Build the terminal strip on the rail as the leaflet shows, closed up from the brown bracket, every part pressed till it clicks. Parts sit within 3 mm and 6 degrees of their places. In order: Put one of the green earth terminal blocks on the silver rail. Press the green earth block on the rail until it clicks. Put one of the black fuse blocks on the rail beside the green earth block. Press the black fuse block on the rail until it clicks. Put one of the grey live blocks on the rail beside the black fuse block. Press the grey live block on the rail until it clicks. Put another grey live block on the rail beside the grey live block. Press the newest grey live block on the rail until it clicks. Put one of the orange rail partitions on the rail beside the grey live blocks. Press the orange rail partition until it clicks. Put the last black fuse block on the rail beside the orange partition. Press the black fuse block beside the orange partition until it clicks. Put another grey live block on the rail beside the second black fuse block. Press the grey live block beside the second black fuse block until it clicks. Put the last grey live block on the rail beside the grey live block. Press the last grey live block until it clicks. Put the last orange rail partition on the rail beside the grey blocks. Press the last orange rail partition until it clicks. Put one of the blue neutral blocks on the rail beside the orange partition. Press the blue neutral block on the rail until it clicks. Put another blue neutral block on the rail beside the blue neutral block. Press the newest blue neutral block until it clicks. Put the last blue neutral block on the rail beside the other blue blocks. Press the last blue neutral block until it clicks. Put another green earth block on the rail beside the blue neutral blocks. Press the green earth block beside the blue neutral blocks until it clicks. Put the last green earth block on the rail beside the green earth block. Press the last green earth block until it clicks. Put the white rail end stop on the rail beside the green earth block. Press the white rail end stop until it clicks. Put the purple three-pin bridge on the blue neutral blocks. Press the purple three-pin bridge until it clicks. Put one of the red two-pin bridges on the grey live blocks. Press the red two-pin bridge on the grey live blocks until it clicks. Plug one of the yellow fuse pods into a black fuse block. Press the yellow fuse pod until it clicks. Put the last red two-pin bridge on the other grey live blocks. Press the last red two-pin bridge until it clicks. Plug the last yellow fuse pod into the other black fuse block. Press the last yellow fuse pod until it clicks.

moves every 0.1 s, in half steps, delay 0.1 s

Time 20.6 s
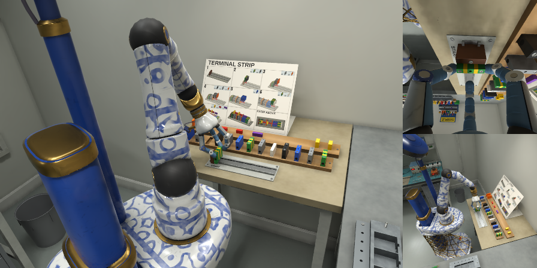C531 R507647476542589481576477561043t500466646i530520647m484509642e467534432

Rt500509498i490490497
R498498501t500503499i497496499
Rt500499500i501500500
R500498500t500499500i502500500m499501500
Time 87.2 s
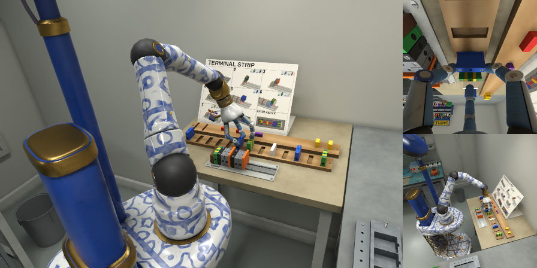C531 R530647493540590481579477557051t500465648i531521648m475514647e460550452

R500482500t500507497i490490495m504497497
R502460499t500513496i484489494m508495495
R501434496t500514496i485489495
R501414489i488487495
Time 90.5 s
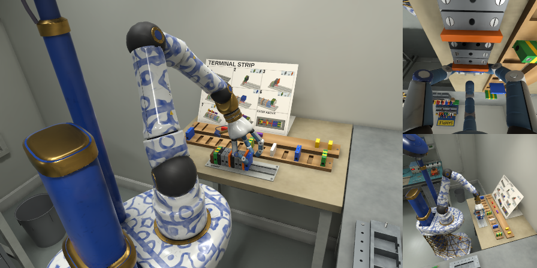C531 R534647462539590480578480560043t500465647i530520647m484509642e464537436

Rt500499500i501500500m499501500
R500498500t500498500i502500500m498501500
Rt500498500i502500500m497502500
R500498500501498502500t500495500i505502500m492505502
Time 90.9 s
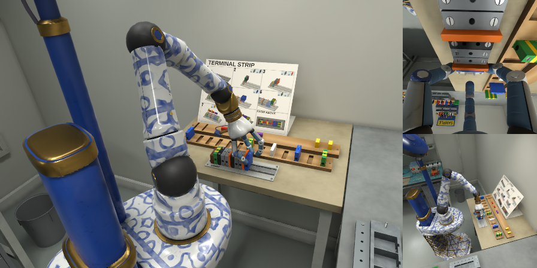C531 R534647462539590480578480560047t500462647i532521647m483510642e464536436

R500490500504494507500t500493500i506502500m484509504
R501482502508488512500t500496500i504501500m484509504
R505476511510482520500t500499500i501499500
R509476523513478525500t500501500i500499500m493504501
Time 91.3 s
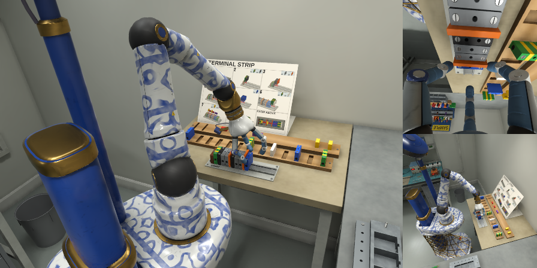C531 R534644462534593486575483564066t500456647i537522647m468518646e467534431

R516484533515476529500i500499500
R519494538517474529500
R516504533517474529500
R510512520514478527500
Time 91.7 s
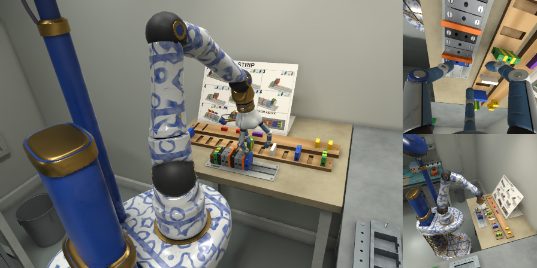C531 R537642470515599500565490575069t500457647i537522647m464521646e478531426

R505522509509486518500
R501530504
R498528501
R500530500
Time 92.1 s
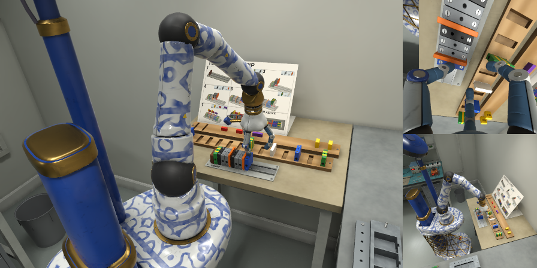C531 R538645471504600505559493581067t500459645i537521647m464521646e486532429

R501528502
Rt500497503
R501526504
Rt500496504
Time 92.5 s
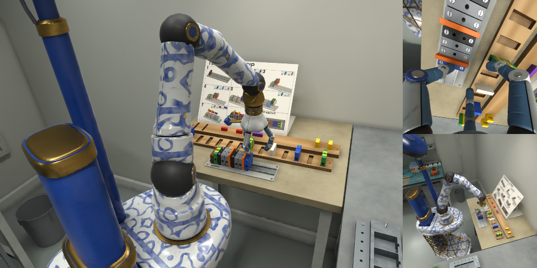C531 R538646471503600504559496581067t500460644i537521647m464521646e486533430

R501520504t500492504i502501500m497502500
R505496503506502492500t500486504i506503500m493504500
R513472502505504490500t500484503
R539470497502510485500t500486501e486494494
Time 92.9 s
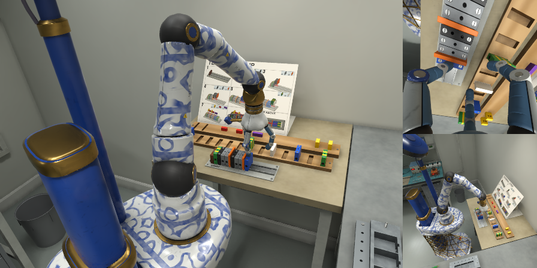C531 R538644472504600504560495580078t500452648i540523647m460523646e486533429

R567486493496516478500t500499499
R584502497490520474500t500505498i501501500
R588504496488522474500
R590504495488524474500t500503499
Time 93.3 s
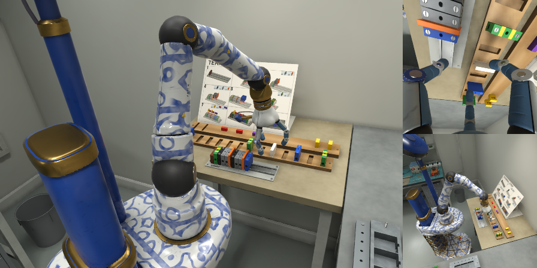C531 R553641471519598498567488573084t500448647i543525647m457525646e485535433

R590506495490524472500
R586506494490522472500
R578504496491520476500
R563502496492516479500
